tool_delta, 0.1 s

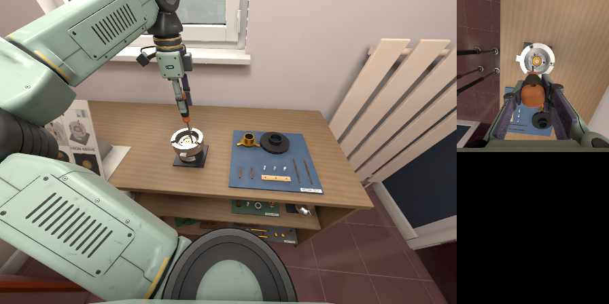R -141 253 431, 0 100 0, -6 0 100, 31. Base. Camera 521, 0 74 67, 100 0 0

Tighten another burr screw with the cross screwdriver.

R500499505500500523491 B500500500
